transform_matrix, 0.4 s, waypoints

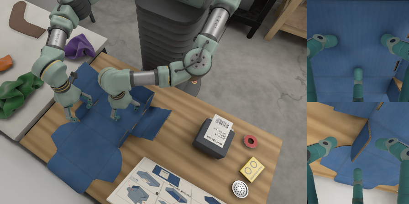R 692 -113 70, 14 7 -99, 4 100 8, 71, tips 0 -47 147, 36 21 147, -38 21 147. L 577 32 16, 0 0 -100, -48 88 0, 79, tips 0 50 146, 40 -23 145, -40 -23 145. Base. Camera 765 308 731, -36 -23 -90, -51 86 -1
right matrix: -0.989 0.039 0.142 0.692 0.049 0.996 0.070 -0.113 -0.139 0.076 -0.987 0.070; gripper: 0.071; thumb: 0.000 -0.047 0.147; index: 0.036 0.021 0.147; middle: -0.038 0.021 0.147
left matrix: -0.880 -0.475 0.004 0.577 -0.475 0.880 0.001 0.032 -0.004 -0.001 -1.000 0.016; gripper: 0.079; thumb: 0.000 0.050 0.146; index: 0.040 -0.023 0.145; middle: -0.040 -0.023 0.145
base: 0.000 0.000 0.000

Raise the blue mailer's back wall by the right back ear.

right matrix: -0.989 0.039 0.141 0.693 0.049 0.996 0.070 -0.113 -0.138 0.076 -0.988 0.054; gripper: 0.056; thumb: 0.000 -0.038 0.147; index: 0.028 0.016 0.147; middle: -0.030 0.018 0.147
left matrix: -0.880 -0.474 -0.003 0.574 -0.474 0.880 -0.001 0.034 0.003 0.000 -1.000 -0.003; gripper: 0.082; thumb: 0.000 0.049 0.147; index: 0.041 -0.024 0.147; middle: -0.042 -0.025 0.146
